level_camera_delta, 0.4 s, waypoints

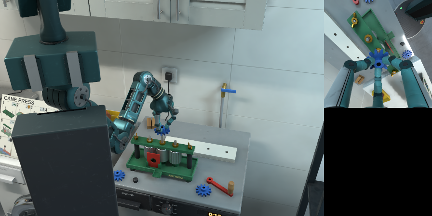R -13 845 1178, 0 100 0, -99 0 -13, 19, tips 0 -17 152, 17 10 152, -14 8 152. Base. Camera 1929, -1 54 84, 100 2 0

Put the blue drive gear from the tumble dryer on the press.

R499521499500499499485t500517491i480486487m519489489 B500500500
